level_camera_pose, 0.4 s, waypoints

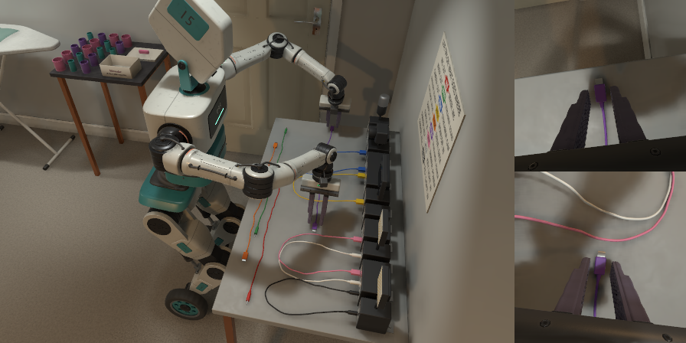R 186 1122 964, -8 96 -28, -97 0 26, 30. L 323 1123 1539, 7 96 28, 97 0 -22, 30. Base. Camera 1159, -1 68 74, 100 2 0
R547781491492596472403500526030 L581781635507596528597500478030 B500500500

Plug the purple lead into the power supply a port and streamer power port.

R546786491492596472404500526030 L581786635
